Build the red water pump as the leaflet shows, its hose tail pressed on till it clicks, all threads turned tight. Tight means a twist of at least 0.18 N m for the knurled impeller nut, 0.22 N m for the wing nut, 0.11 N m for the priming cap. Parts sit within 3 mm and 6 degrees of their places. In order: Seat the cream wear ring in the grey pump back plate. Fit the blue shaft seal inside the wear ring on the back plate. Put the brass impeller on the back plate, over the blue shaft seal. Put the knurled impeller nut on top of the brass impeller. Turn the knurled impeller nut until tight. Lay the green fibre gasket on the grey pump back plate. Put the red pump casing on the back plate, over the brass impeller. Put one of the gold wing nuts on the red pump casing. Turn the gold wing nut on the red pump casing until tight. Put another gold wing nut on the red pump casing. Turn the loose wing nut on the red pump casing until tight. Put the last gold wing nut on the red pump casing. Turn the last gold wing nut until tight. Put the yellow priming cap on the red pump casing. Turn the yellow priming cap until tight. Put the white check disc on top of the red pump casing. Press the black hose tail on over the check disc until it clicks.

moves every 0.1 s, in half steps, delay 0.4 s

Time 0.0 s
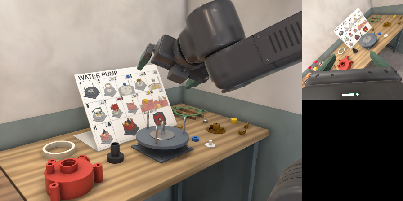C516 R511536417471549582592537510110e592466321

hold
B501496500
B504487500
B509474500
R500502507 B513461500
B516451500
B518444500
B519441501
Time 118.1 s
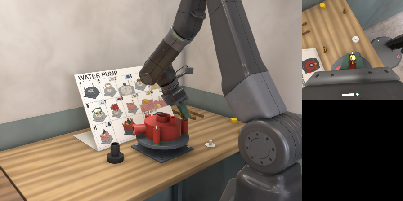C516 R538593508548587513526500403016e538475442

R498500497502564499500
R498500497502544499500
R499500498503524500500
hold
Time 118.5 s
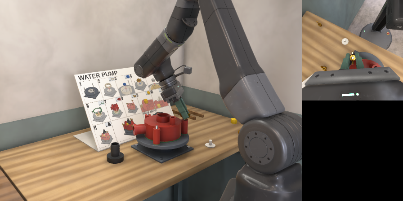C516 R538593507547586483467500406016e535481451

hold
R498500501502500499530
hold
hold
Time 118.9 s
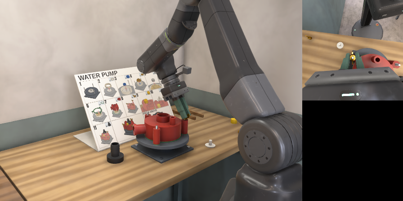C516 R537593506541586471442500419016e536484456

hold
R500498497501500502500
hold
R500498497501494504500
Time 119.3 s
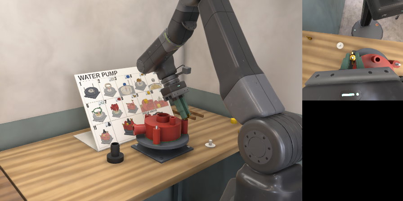C516 R537593506541586471442500419022e536484456

R499496498498472521500
R499494498496444540500
R499494498499422550500
R497498500500410552500
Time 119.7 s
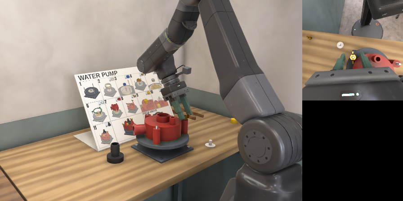C516 R537593507541587471442500419046e536484456

R496502501504402547500
R496506501507398541500
R497506500508398531500
R499504498508396521500
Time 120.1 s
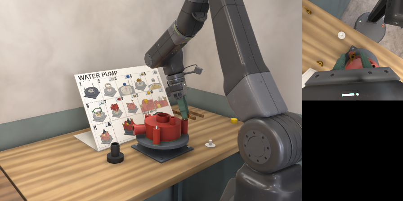C516 R537593507524596484485487402046e542478450

R499502498504392512500
R500498500501392504500
R499498498501400502500
R500498497501414502500
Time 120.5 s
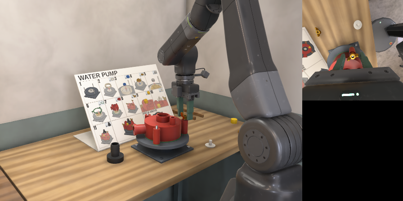C516 R536594507503600498558496419046e549472443

R500500497500448500500
hold
hold
R500498497500500500500
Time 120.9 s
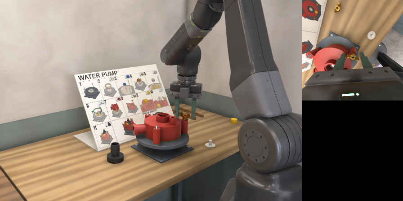C516 R536594507500600500598500481046e551471442

hold
R500498497500500500460
R500498497500500500460
R500498497500500500460
hold
R500500497502500499467
hold
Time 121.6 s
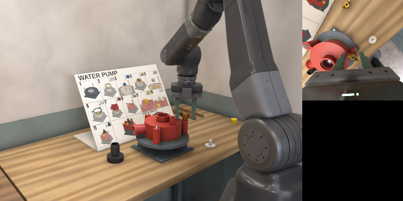C516 R536594507500600500600500496046e550471442

R499498498500508500500
R499500498500548500500
R499500498500590500500
R499500498500612500500
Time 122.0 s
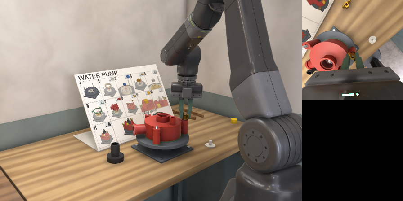C516 R536594507500600500600500496016e550471442

R499500498500618500500
R499500498500618500500
R499500498500618500500
R499500498500618500500
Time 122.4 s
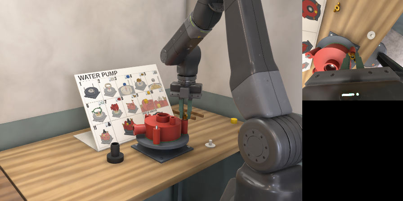C516 R536594507500600500593500464016e550471442

R499500498500616500500
R499500498500616500500
R499500498500618500500
R500500500500618500500
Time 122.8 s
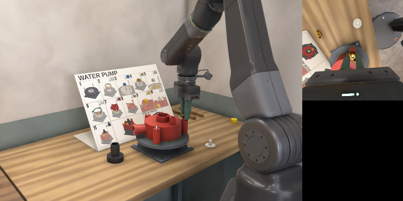C516 R536594507500600500533500406016e550471442

R500500500500618500500
R500500500500618500500
R500500500500616500500
R500500500500616500500
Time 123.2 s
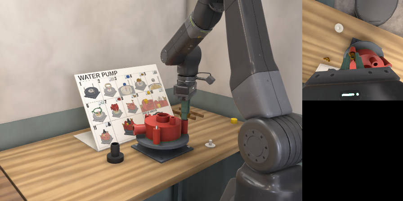C516 R536594507500600500450500413016e551471442

R500500500500618500500
R500500500500618500500
R500500500500616500500
R500500500500616500500
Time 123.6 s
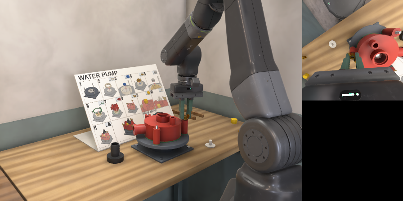C516 R536594507500600500402500481016e551471442

R500500500500618500500
R500500500500618500500
R500500500500616500500
R500500500500616500500
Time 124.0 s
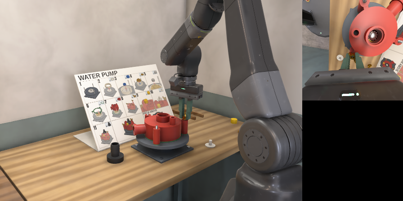C516 R536594507500600500422500562016e550471442

R500500500500616500500
R502500499500616500500
R502500499500608500500
R502500499500570500500
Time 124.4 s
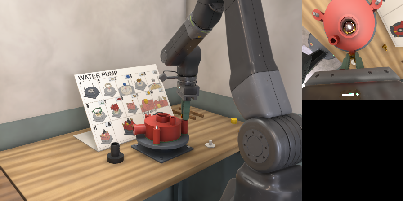C516 R536594507500600500496500600016e550471442

hold
R502500499500504500500
hold
R502500499500500500531
